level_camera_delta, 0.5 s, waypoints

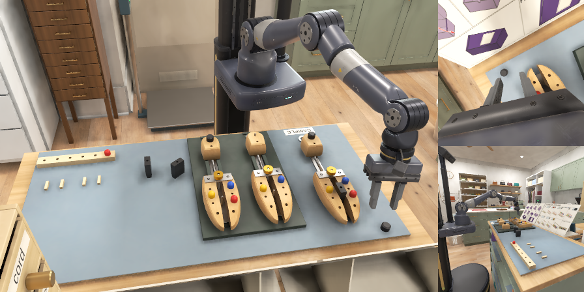R 400 678 599, -1 97 -25, -100 0 3, 38. Base. Camera 766, 1 64 77, 100 -1 0

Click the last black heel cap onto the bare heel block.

R522534488497478499500 B500500500
